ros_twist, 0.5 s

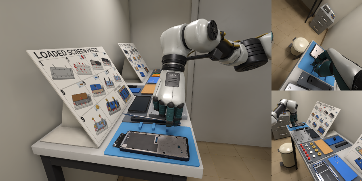R 461 -499 32, -9 -20 -98, 74 64 -20, 0, tips 15 41 124, 24 51 125, 6 53 125, -10 42 56, -22 42 51. Base. Camera 731 -255 240, -51 -80 -31, -83 55 -6

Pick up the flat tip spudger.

twist: {linear: {x: 0.036, y: 0.013, z: 0.016}, angular: {x: -0.43, y: -0.48, z: -0.06}}
gripper: {position: 0.000}
thumb: {thumb_x: 0.000, thumb_y: 0.000, thumb_z: 0.000}
index: {index_x: 0.000, index_y: 0.000, index_z: 0.000}
middle: {middle_x: 0.000, middle_y: 0.000, middle_z: 0.000}
ring: {ring_x: 0.000, ring_y: 0.000, ring_z: 0.000}
little: {little_x: 0.000, little_y: 0.000, little_z: 0.000}
cmd_vel: {linear: {x: 0.000, y: 0.000}, angular: {z: 0.000}}
